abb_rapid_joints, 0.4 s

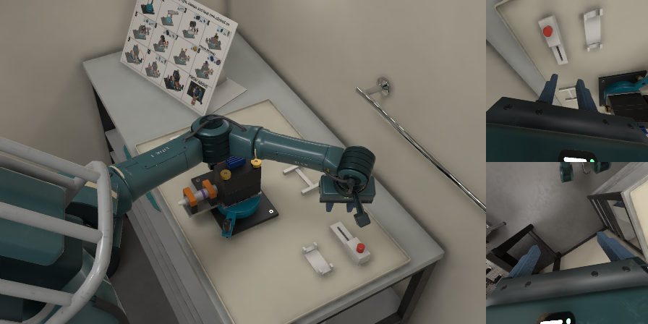R joints 132 48 -104 112 -58 96 -117, 371 -189 1167, 0 0 -100, 0 100 0, 110. L joints 84 41 -79 69 -113 102 -70, 574 363 991, 2 29 -96, -100 7 0, 36. Torso joints 411. Base. Camera 309 -386 1935, 4 69 -72, 100 -6 0
T_ROB_R: MoveAbsJ [131.6,47.7,-103.6,111.9,-58.0,96.5,-117.3], vmax, fine, tool0;
T_ROB_R: g_MoveTo 110.0;
T_ROB_L: MoveAbsJ [84.2,41.5,-78.8,69.0,-112.6,101.6,-69.9], vmax, fine, tool0;
T_ROB_L: g_MoveTo 35.9;
Set_torso [411.1];
Set_base [0.0,0.0,0.0];

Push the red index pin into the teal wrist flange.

T_ROB_R: MoveAbsJ [131.6,47.6,-103.5,111.9,-58.0,96.5,-117.2], vmax, fine, tool0;
T_ROB_L: MoveAbsJ [81.8,31.6,-82.6,59.1,-117.3,90.2,-86.3], vmax, fine, tool0;
